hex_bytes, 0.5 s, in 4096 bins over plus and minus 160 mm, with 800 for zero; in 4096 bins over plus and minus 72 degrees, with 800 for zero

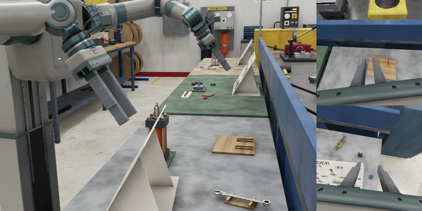R -78 215 826, 54 84 -11, -20 0 -98, 56. L 292 227 1643, 58 82 -1, -1 0 -100, 20. Base. Camera 561, -1 23 97, 100 3 0

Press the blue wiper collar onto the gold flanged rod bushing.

5689F1A288097F87FB9057FF8047FD800800800D7A800800800
